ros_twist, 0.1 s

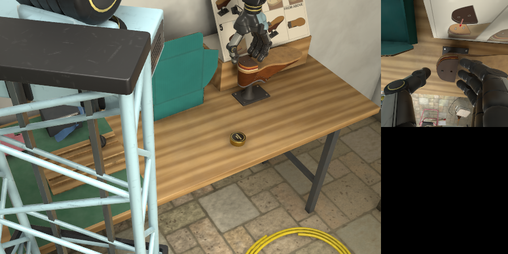R 842 -275 202, -2 2 -100, 64 -77 -3, 65, tips 0 -45 176, 30 43 178, 0 43 178, -30 43 178. Base. Camera -554 -277 1095, 74 10 -67, 16 -99 2

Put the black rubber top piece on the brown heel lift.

twist: {linear: {x: -0.193, y: 0.035, z: 0.045}, angular: {x: -0.01, y: -0.03, z: 0.35}}
gripper: {position: 0.084}
thumb: {thumb_x: 0.000, thumb_y: -0.029, thumb_z: 0.000}
index: {index_x: 0.000, index_y: 0.024, index_z: 0.000}
middle: {middle_x: 0.000, middle_y: 0.024, middle_z: 0.000}
ring: {ring_x: 0.000, ring_y: 0.035, ring_z: 0.000}
cmd_vel: {linear: {x: 0.000, y: 0.000}, angular: {z: 0.00}}
